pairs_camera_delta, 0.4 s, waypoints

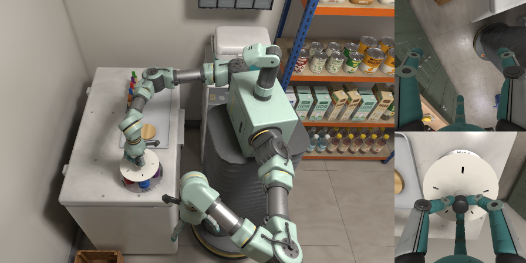R -260 124 1347, -3 61 79, -42 71 -56, 24, tips 0 -20 145, 18 11 145, -17 10 146. L -14 300 1014, -3 61 79, -21 -78 59, 142, tips 0 82 147, 71 -41 147, -71 -41 147. Base. Camera 1275, 3 -61 -79

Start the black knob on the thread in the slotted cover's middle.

R: position x=+1 y=+0 z=+1 rotation rx=-0.1 ry=+3.6 rz=+4.6 grip=-14 thumb thumb_x=+0 thumb_y=+13 thumb_z=-6 index index_x=-16 index_y=-11 index_z=-9 middle middle_x=+16 middle_y=-10 middle_z=-9 | L: position x=+0 y=+0 z=+0 rotation rx=-0.1 ry=+0.0 rz=+0.1
